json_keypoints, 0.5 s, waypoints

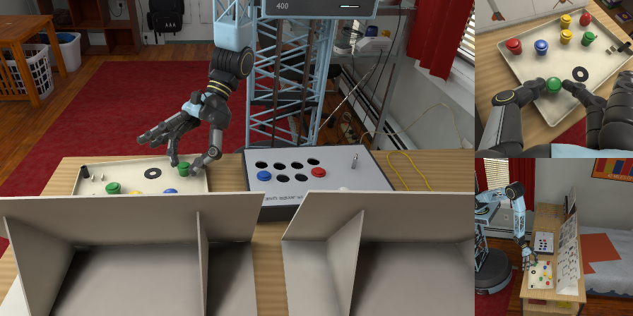R 656 -301 36, 62 -38 -69, -46 -88 8, 30, tips 0 -28 176, 30 119 162, 0 25 178, -30 123 159. Camera 1319 -152 537, -81 -3 -59, -4 100 0
{"arm": {"points": [582.0, -255.3, 118.0, 667.5, -279.4, 33.6, 644.5, -323.4, 37.5], "thumb": [0.0, -27.7, 176.2], "index": [30.3, 119.1, 161.9], "middle": [0.0, 25.4, 178.0], "ring": [-30.3, 122.9, 158.6]}}

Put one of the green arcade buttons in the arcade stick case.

{"arm": {"points": [585.5, -235.4, 173.5, 669.5, -260.7, 89.8, 655.5, -292.4, 92.5], "thumb": [0.0, -24.2, 174.8], "index": [30.3, 117.2, 163.2], "middle": [0.0, 21.9, 176.4], "ring": [-30.3, 112.0, 166.4]}}
